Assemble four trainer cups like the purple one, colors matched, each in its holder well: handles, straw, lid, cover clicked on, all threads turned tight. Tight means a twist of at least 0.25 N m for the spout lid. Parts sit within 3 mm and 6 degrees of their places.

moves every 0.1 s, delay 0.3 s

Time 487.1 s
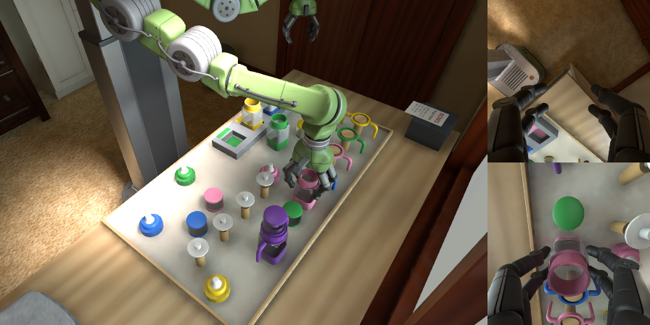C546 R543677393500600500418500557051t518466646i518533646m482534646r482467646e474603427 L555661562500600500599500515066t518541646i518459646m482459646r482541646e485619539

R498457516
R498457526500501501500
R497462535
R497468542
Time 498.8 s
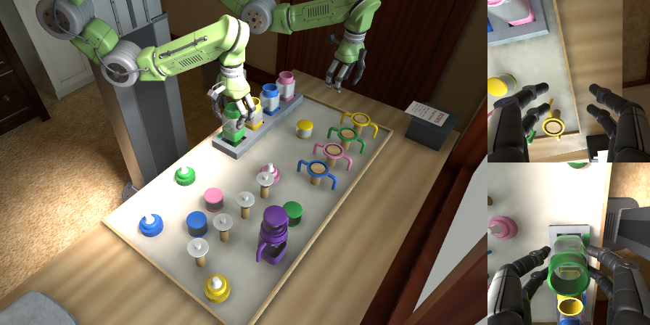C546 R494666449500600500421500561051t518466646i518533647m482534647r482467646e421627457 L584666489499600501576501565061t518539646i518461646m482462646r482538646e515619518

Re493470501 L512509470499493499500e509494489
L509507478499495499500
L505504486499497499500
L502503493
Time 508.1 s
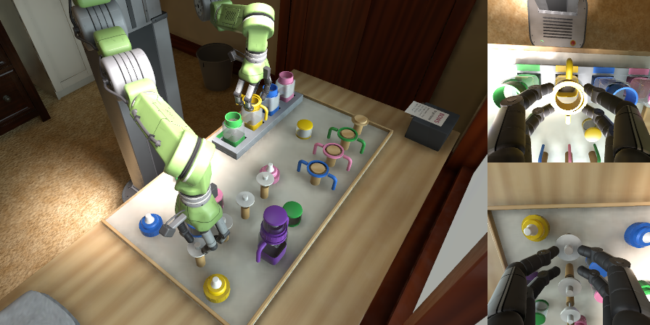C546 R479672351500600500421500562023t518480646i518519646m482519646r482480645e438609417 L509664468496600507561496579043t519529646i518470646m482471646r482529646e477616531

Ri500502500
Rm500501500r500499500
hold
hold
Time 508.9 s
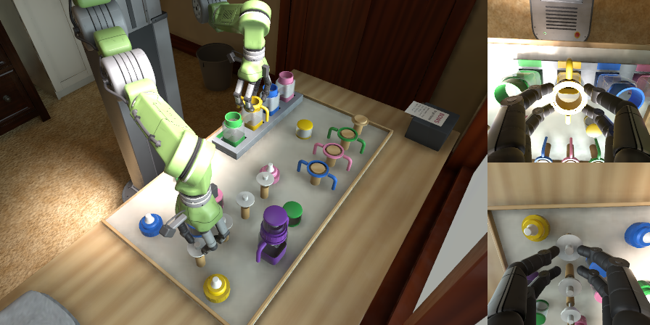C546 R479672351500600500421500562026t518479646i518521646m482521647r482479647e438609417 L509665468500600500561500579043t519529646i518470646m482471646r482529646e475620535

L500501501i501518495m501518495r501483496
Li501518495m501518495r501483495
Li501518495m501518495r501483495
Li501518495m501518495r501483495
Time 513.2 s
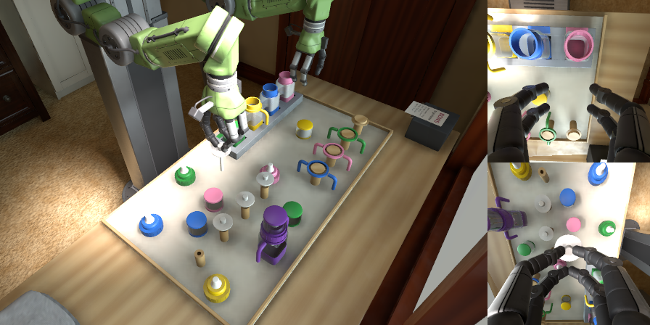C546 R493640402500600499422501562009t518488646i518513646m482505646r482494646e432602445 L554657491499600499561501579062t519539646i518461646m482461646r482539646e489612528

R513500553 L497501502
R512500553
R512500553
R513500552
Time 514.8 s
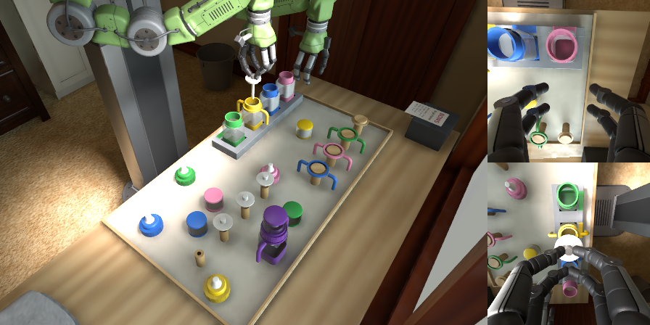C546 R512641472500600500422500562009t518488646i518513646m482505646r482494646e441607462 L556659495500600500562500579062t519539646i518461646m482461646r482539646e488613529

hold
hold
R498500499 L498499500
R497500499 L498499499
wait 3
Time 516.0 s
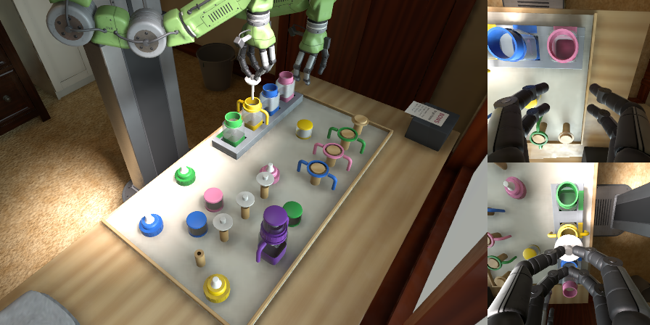C546 R511644471500600500422500562009t518488646i518513646m482505646r482494646e440609462 L555659495500600500562500579062t519539646i518461646m482461646r482539646e488612529

R499521500
R498515500
R498510500
R499505500
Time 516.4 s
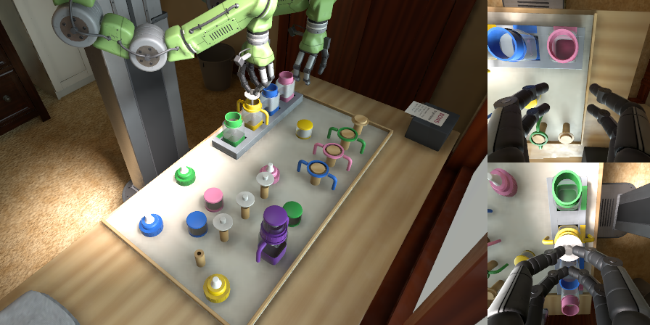C546 R511656471500600500421500562009t518488646i518513646m482505646r482494646e439618462 L555659495500600500562500579062t519539646i518461646m482461646r482539646e488612529

R499502500
hold
hold
Rt500504498i500493497m500494497r500506497
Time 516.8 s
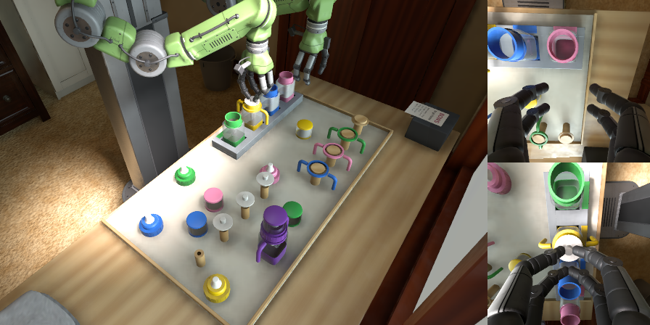C546 R511661471500600500421500562009t518488646i518513646m482505646r482494646e438622462 L555659495500600500562500579062t519539646i518461646m482461646r482539646e488612529

R499499500t500501500i500499500m500499500r500501500
Rt500499500i500501500m500501500r500499500
Rt500499500i500502500m500501500r500498500
Rt500498500i500502500m500502500r500498500
Rt500497500i500502500m500503500r500497500
Rt500492500i500508500m500513500r500489500
R498497499r500489500
R497490493500501500500t500496500m500510500
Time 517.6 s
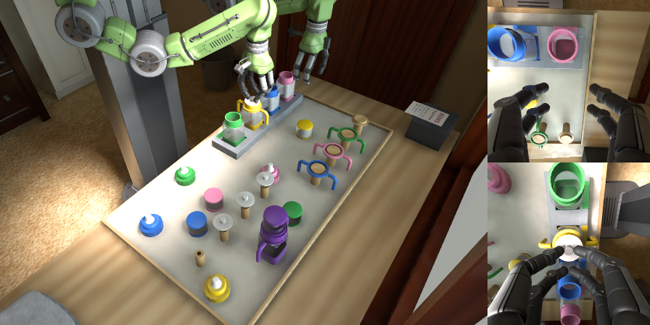C546 R511661471500600500421500562014t518486647i518516647m482507646r482491646e438622462 L555659495500600500562500579062t519539646i518461646m482461646r482539646e488612529

R496484485500502500500i500501500 L498499498
R495484473500504500500i500498500 L498499489
R493488461499506500500i500498500 L498499477
R492492453499507500500 L498500465
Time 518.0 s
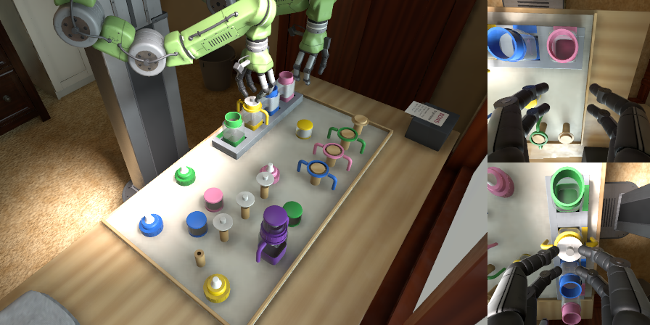C546 R511658469500600500422500563028t518479647i518523647m482519646r482480646e438621461 L555659495500600500562500579062t519539646i518461646m482461646r482539646e488612529

R491496449500507500500 L498500457
R491498448500507500500 L498499452
R491499448499507500500 L498499449
R490501449499507500500 L498500448
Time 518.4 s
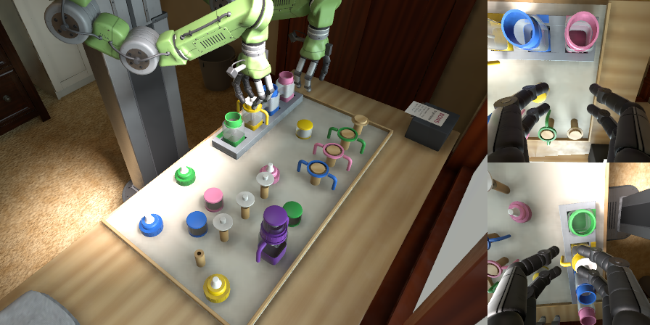C546 R508654451500600500428500569026t518479647i518521647m482521646r482480646e436617457 L555659483500600500562500579062t519539646i518461646m482461646r482539646e491612525

R491502449499507500500 L497502448
R491503449499508500500 L497504448
R491504449499508500500 L498506449
R491505449499507500500 L499508449
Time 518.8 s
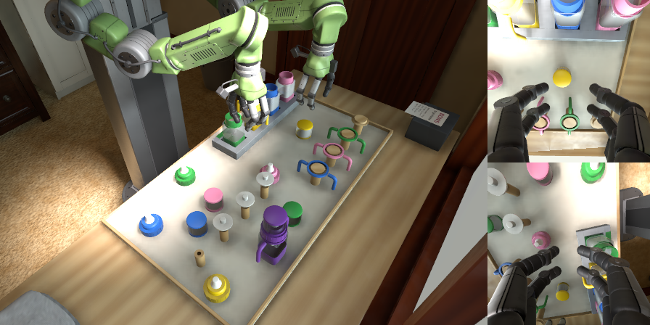C546 R504654428500600500436500577026t518479647i518521647m482521646r482480646e434616452 L554659461500600501562500579062t519539646i518461646m482461646r482539646e498612514

R491507450499507500500 L499511450
R491508450499507500500e505485481 L498514451e507498482
R491510450499507500500 L498516452e511486465
R491511451499507499500 L498515457
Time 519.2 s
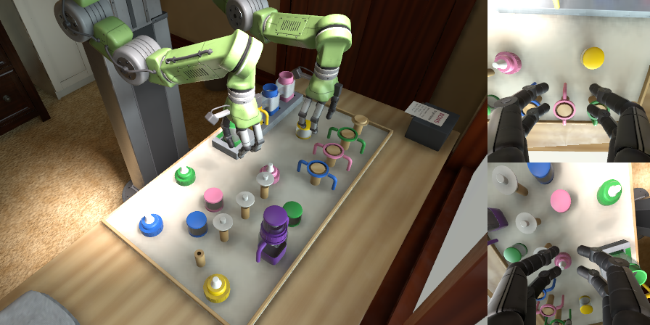C546 R500657403500600500446500584026t518479647i518521647m482521646r482480646e437617442 L553664435500600501562499579062t519539646i518461646m482461646r482539646e506608495

R492513453499507500500 L499515465
R493512458499507500500 L500512474
R494511465499505499500 L500509482
R495509474499504499500 L500506490
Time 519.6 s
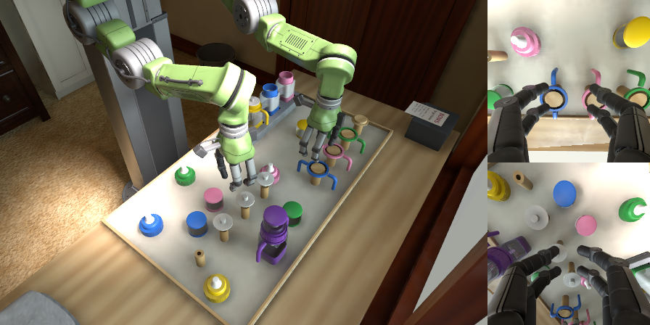C546 R496661383500600500454500589026t518479647i518521647m482521646r482479646e439613435 L552670418500600501562499579062t519539646i518461646m482461646r482539646e509603483

R497506482499503500500 L499502496
R498503489499502500500 L499500499
R499501495
R499501499
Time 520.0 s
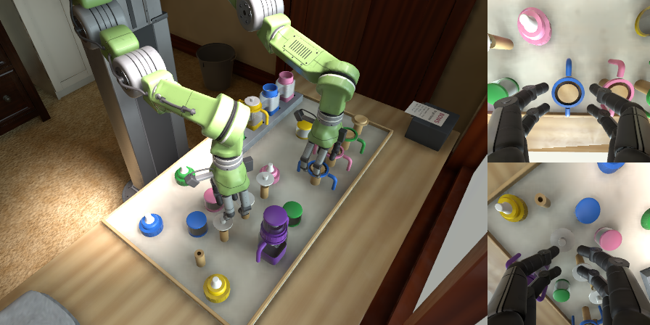C546 R494667368500600501462499592026t518479647i518521647m482521646r482479646e442613426 L552674410500600501562500579062t519539646i518461646m482461646r482539646e512597475

hold
hold
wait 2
R500498502 L500499503
R501498503 L500499504
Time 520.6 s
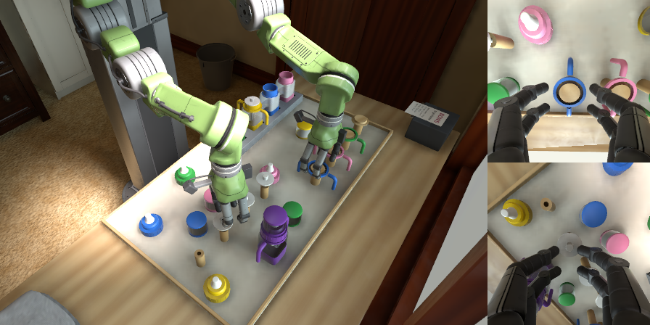C546 R493668366500600500463500593026t518479647i518521647m482521646r482479646e443613424 L552674410500600500562500579062t519539646i518461646m482461646r482539646e512597475

hold
hold
hold
L499505502
L499510502
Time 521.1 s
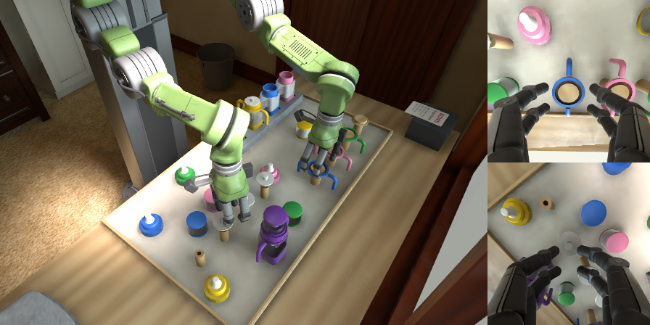C546 R494667366500600500463500593026t518479647i518521647m482521646r482479646e443613424 L553674410500600500562500579062t519539646i518461646m482461646r482539646e512597475

L499509502
L500506502
L500504502
L499501502
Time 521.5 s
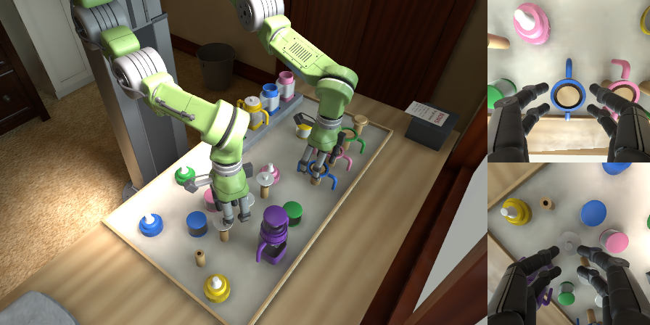C546 R494667366500600500462500593026t518479647i518521647m482521646r482479646e443613424 L553677410500600500562500579062t519539646i518461646m482461646r482539646e512598475

hold
L499499502
hold
hold
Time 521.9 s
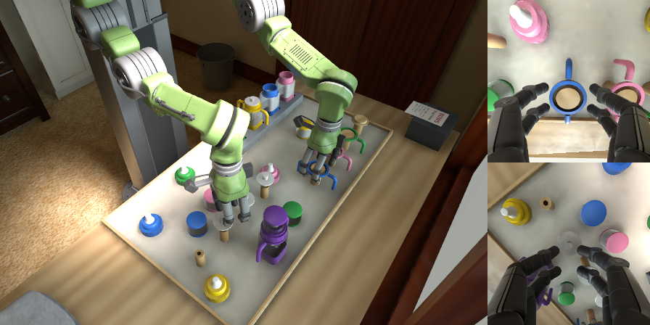C546 R494667366500600500462500593026t518479647i518521647m482521646r482479646e443613424 L553679410500600500562500579062t519539646i518461646m482461646r482539646e512598474

Lt500497500i500503500m500503500r500497500
Lt500492500i500508500m500508500r500492500
Lt500488500i500512500m500512500r500488500
Lt500488500i500512500m500512500r500488500
Lt500499500i500501500m500501500r500499500
Lt500496498i500508498m500507498r500494498
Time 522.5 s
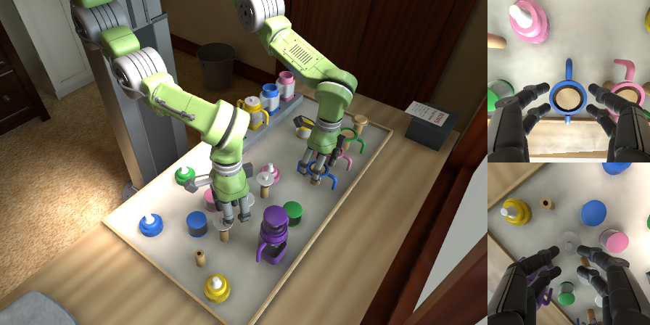C546 R494667366500600500462500593026t518479647i518521647m482521646r482479646e443613424 L553679410500600500562500579055t519536646i518464646m482464646r482536646e513597474

Lt500490497i500516496m500516496r500486496
Lt500487496i500520494m500520494r500481494
Lm500518495r500482495
L499498502i500518495
L499497502t499488497
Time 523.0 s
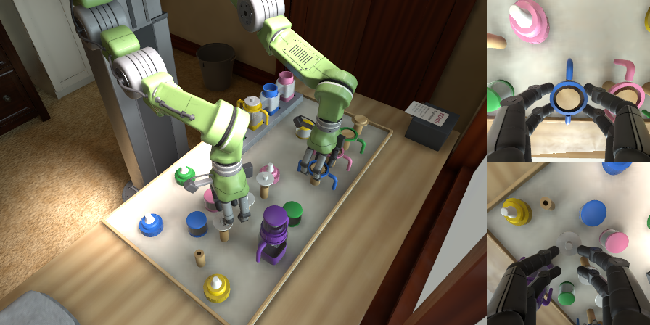C546 R494667366500600500462500593026t518479647i518521647m482521646r482479646e443613424 L553679410500600500562500579043t519530646i518470646m482470646r482530646e513597474

L499495502
L499491502
L499483503
L498476505
L496468510
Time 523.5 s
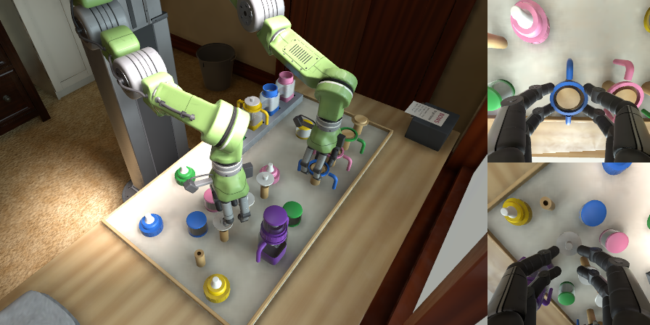C546 R494667366500600500462500593026t518479647i518521647m482521646r482479646e443613424 L553678410500600500562500579042t519529646i518471646m482471646r482530646e512598475

L494463517
L490462526
L487466534501499501500
L485472540
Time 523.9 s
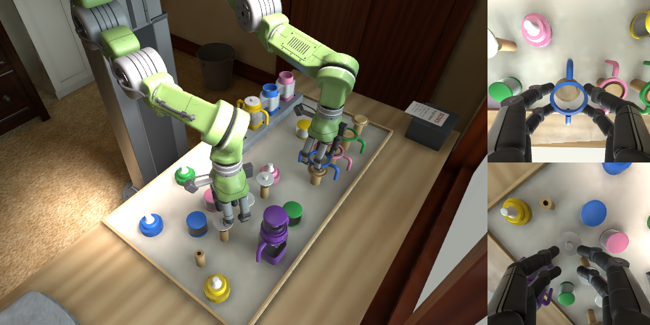C546 R494667366500600500462500593026t518479647i518521647m482521646r482479646e443613424 L552668412500600499562500578042t519529646i518471646m482471646r482530646e510599478

L484478543
L483484545501499500500
L482488547
L482492548
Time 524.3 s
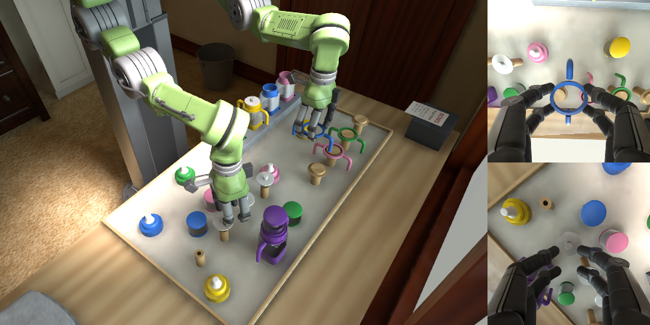C546 R494667366500600500462500593026t518479647i518521647m482521646r482479646e443613424 L547653425500600499561501579042t519529646i518471646m482471646r482530646e504603490

L482494548
L481496548502499501500
L481498548
L481500548501499501500
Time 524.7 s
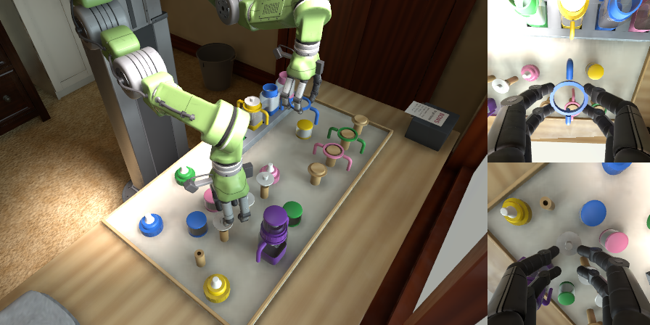C546 R494667366500600500462500593026t518479647i518521647m482521646r482479646e443613424 L538647448501600499561501580042t519529646i518471646m482471646r482530646e493607510

L482502548
L482506547
Re501499500 L483512544502499501500e474510530
Re501498500 L487521534e479514523
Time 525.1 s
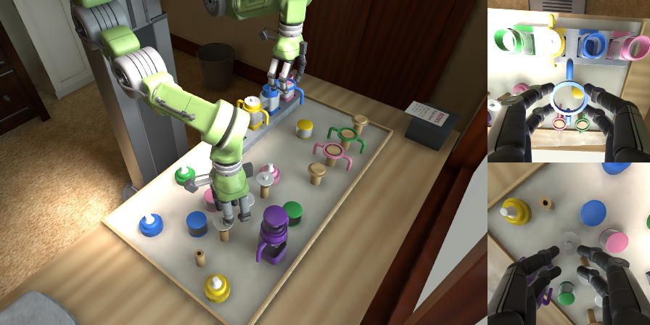C546 R494667366500600500462500593026t518479647i518521647m482521646r482479646e443613424 L531646466501600499559501580042t519529646i518471646m482471646r482530646e484608523

L491528523
L495526512
L498521505
L499513502
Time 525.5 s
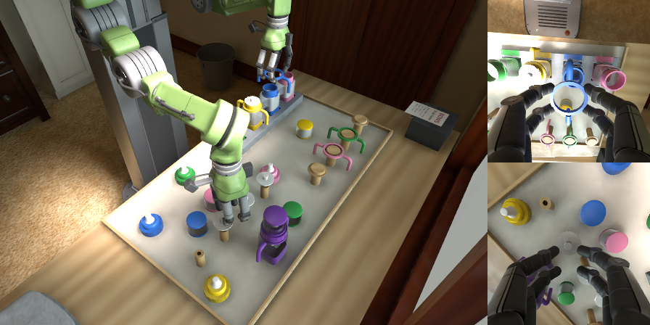C546 R494667366500600500463500593026t518479647i518521647m482521646r482480646e443612424 L525651484500600499559501581042t519529646i518471646m482471646r482530646e473612536

L499507502
hold
hold
hold
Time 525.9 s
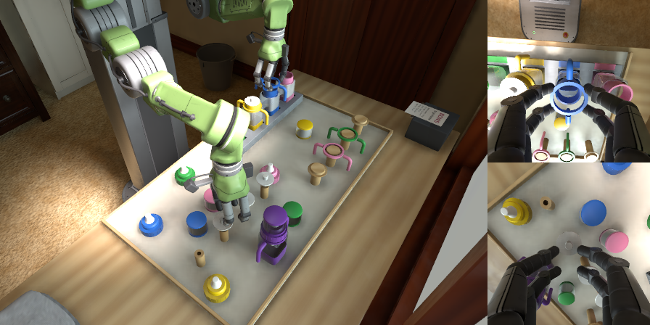C546 R494667366500600500463500593026t518479647i518521647m482521646r482479646e443612424 L524660487500600500559500581042t519529646i518471646m482471646r482530646e471617539

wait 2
L500500500
hold
L499500500
L499500500
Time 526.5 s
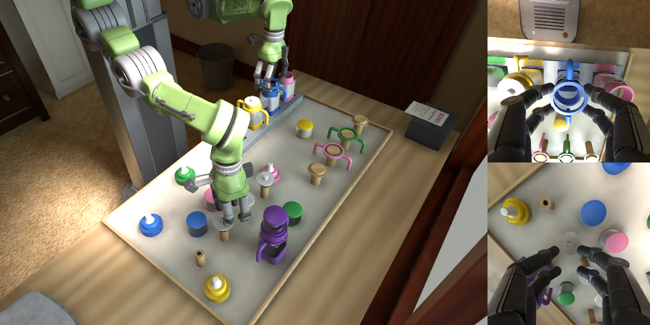C546 R494667366500600500462500593026t518479647i518521647m482521646r482479646e443612424 L524661487500600500559500581042t519529646i518471646m482471646r482530646e471617539

hold
hold
R499505501 L501502499503500504500
R499510501 L502505497507500507500
R499510501 L502505497508500508500
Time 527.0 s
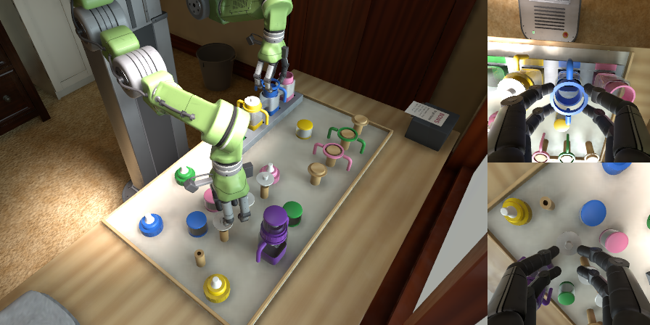C546 R494667366500600500462500593026t518479647i518521647m482521646r482479646e443612424 L524661486500600500559500581042t519529646i518471646m482471646r482530646e471618539

R500506500 L501504499507500507500
R499503501 L498502502504500504500
R499500501 L495501505
R499499501 L495501505497500497500
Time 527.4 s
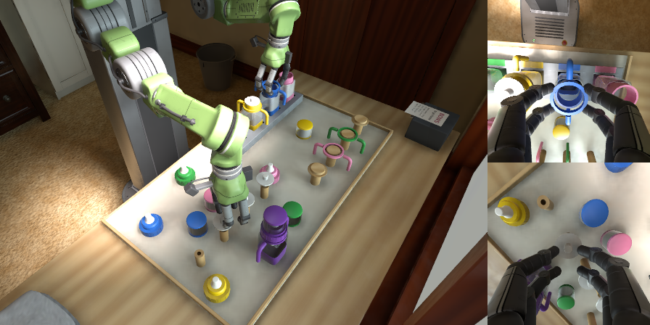C546 R494671366500600500462500593026t518479647i518521647m482521646r482479646e443614424 L524663486490599510559498581042t519529646i518471646m482471646r482530646e477613532

L497502503494500494500
L498502501493500493500
L499502501493500494500
L500502500495500495500e491504509
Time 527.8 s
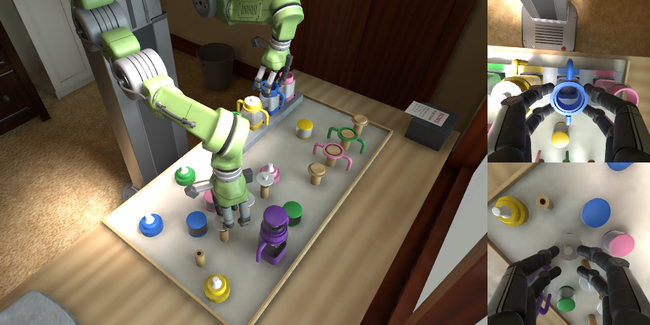C546 R494672366500600500463500593026t518479647i518521647m482521646r482479646e443614424 L523664487489599511559498581042t519529646i518471646m482471646r482530646e476614534

Re501503500 L501501500497500496500e496498504
L500500500
hold
hold
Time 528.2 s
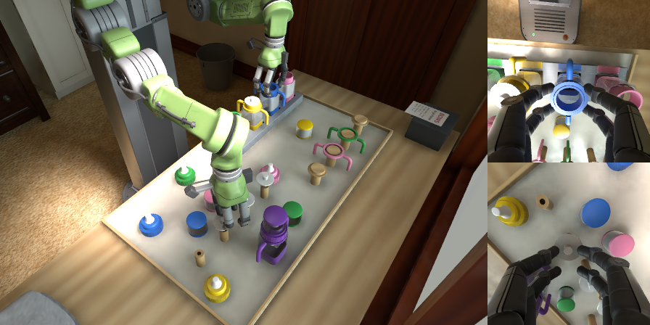C546 R494672366500600500462500593026t518479647i518521647m482521646r482479646e443614424 L523665487498600501559500581042t519529646i518471646m482471646r482530646e471619539

hold
hold
hold
hold
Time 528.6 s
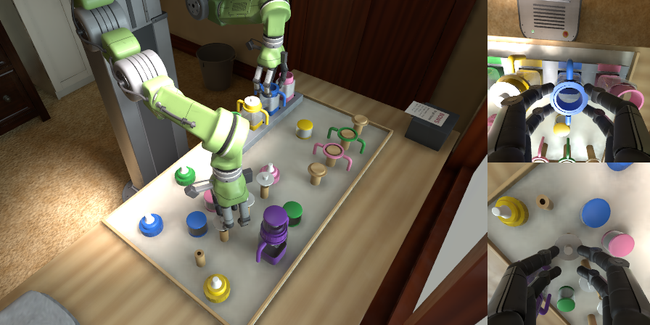C546 R494672366500600500462500593026t518479647i518521647m482521646r482479646e443615424 L523665486500600500559500581042t519529646i518471646m482471646r482530646e470618540

hold
hold
hold
hold
